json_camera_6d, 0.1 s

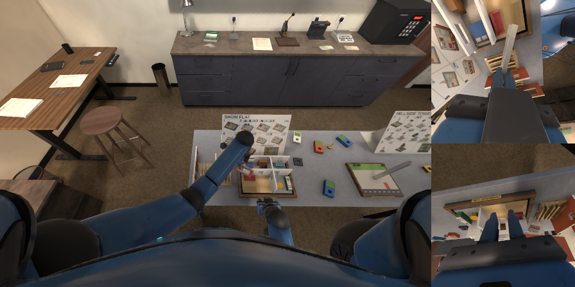R 241 296 793, 6 7 100, -100 1 6, 24. L 117 107 828, -1 55 83, -49 72 -49, 7. Base. Head 0 56. Camera 951, 0 -56 -83
{"right": {"position": [0.241, 0.296, 0.793], "rotation": [0.006, 0.997, -0.072, -0.998, 0.011, 0.058], "gripper": 0.024}, "left": {"position": [0.117, 0.107, 0.828], "rotation": [0.872, 0.414, -0.261, -0.489, 0.722, -0.489], "gripper": 0.007}, "base": [0.000, 0.000, 0.000], "head": [-0.001, 0.977]}

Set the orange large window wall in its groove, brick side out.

{"right": {"position": [0.241, 0.296, 0.793], "rotation": [0.006, 0.997, -0.072, -0.998, 0.010, 0.058], "gripper": 0.024}, "left": {"position": [0.119, 0.109, 0.827], "rotation": [0.785, 0.522, -0.335, -0.620, 0.650, -0.440], "gripper": 0.000}, "base": [0.000, 0.000, 0.000], "head": [0.000, 0.977]}
